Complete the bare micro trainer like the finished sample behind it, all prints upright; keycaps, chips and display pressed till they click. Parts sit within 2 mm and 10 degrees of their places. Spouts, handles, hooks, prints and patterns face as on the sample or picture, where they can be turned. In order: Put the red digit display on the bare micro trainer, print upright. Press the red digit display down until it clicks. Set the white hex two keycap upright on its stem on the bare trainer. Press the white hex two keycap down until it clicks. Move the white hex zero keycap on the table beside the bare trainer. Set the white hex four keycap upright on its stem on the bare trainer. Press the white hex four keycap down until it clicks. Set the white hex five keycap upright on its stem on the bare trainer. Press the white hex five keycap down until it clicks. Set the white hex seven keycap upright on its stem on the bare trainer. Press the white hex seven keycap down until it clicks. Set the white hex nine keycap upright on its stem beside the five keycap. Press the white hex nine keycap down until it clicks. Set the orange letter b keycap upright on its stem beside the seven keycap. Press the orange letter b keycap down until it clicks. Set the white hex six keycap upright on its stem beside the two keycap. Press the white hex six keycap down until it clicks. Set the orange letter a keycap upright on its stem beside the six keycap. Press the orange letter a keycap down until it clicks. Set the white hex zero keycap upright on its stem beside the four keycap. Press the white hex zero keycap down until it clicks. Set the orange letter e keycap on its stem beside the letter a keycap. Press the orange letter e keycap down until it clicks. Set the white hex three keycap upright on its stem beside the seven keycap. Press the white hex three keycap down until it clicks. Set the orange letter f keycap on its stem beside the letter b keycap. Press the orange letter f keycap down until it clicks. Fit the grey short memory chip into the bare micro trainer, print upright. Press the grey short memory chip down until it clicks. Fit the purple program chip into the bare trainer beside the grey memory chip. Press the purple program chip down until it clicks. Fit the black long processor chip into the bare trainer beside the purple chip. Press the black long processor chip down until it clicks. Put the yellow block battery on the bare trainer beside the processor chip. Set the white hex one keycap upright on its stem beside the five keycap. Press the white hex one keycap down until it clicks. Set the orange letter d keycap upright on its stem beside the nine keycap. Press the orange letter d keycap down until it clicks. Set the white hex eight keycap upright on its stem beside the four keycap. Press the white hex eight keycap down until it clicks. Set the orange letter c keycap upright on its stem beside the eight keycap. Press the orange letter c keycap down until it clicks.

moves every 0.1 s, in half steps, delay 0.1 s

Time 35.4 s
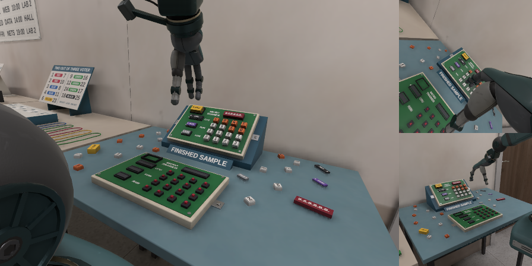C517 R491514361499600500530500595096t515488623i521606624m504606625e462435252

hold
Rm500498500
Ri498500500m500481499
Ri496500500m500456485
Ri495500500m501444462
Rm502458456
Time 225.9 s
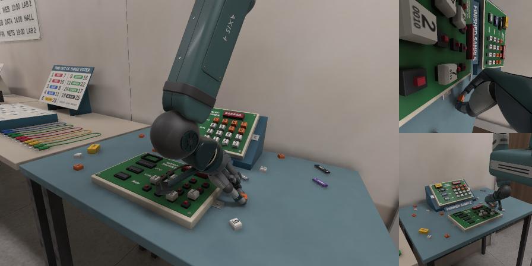C517 R525566346563577490516499599007t515530624i516560626m507543572e509438338

R512494499524564560500
R512496497530574557500
R511496496536578550500
R510498494542582542500
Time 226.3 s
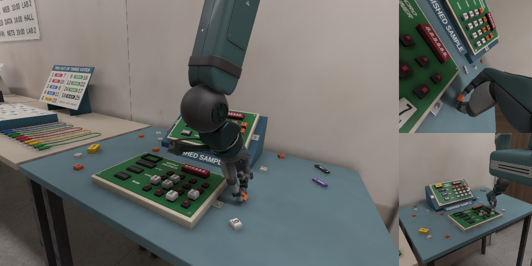C517 R525565345527595486550499587007t516530624i516560626m507543572e511426334

R506500492547582536500
R503500488551582529500
R502502487556578522500
R499504488562574514500
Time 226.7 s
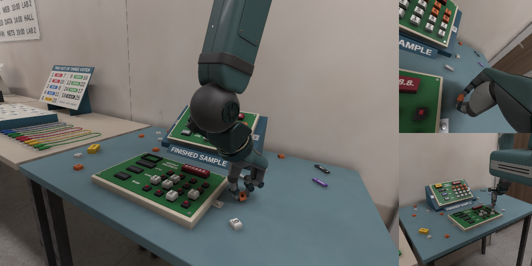C517 R525565345495599515592499539007t516530624i516560626m507543572e514426330

R494508488565566507500
R494510488564554500500
R494512488557542496500
R497512492545528495500
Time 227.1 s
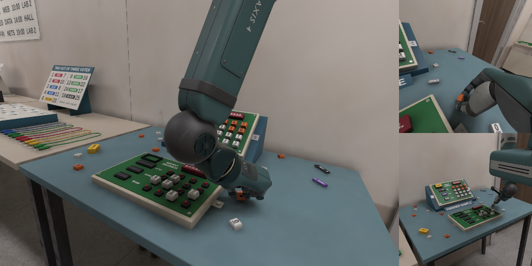C517 R525565345502585552600500497007t516530624i516560626m507543572e516440328

R497510496529516496500
R498508499515506496500
R499506497505502498500
hold
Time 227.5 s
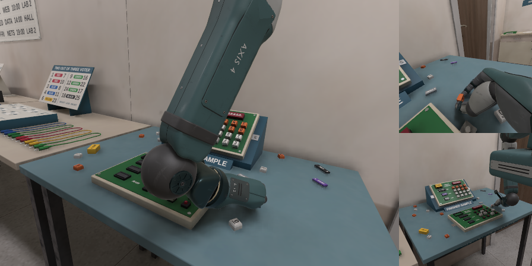C517 R525567344515568572598500479007t516530624i516560626m507543572e515452327

R500502496
R499502493497500501500
R499504493
R499502493t498503500
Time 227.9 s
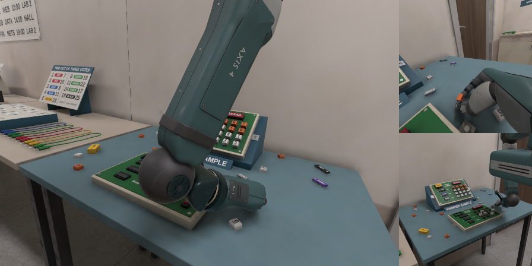C517 R525567344516566573598500478007t516530624i516560625m507543572e516452327

R498502495500500500500
hold
hold
hold
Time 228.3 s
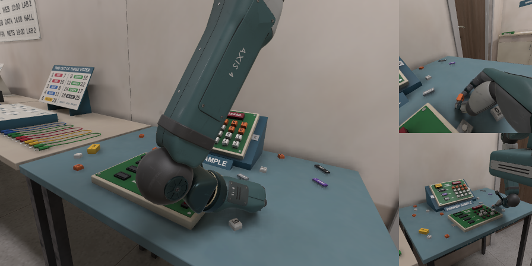C517 R525567342517566573597500477007t516530625i516560625m507543572e516453326

R500500500500500500500
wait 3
R500500500500500500500
hold
hold
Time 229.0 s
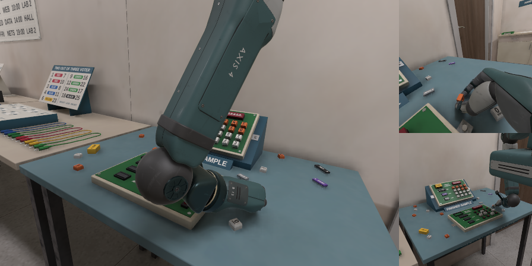C517 R525567342517566573597500477007t516530625i516560626m507543572e516453326

hold
Rt499502500i500498500
Rt500501500i500499500
Rt500499500i500501500
Rt500496500i500503500
Rt500494500i500507500
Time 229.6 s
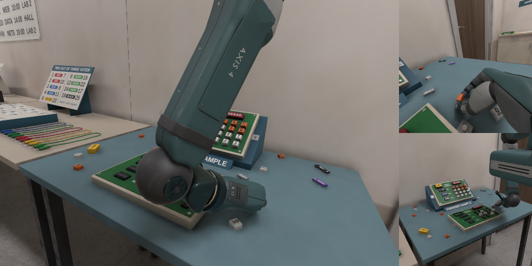C517 R525567342517566573597500477007t516530625i516561626m507543572e516453326

Rt500491499i500511499m500500501
Rt499492499i499508499m500500502
Rt499496500i499505500
Rt499500500
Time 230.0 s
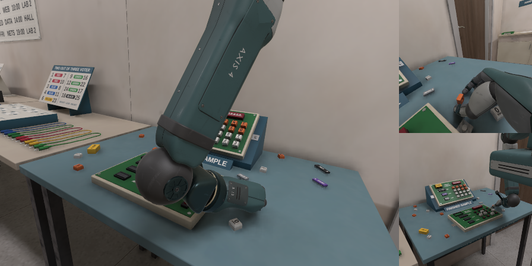C517 R525567342517566573597500477020t516522624i516570625m507543572e516453326

Rt500502500m500500501
hold
R500502500
R501502498497500501500
hold
R501498498i500499500
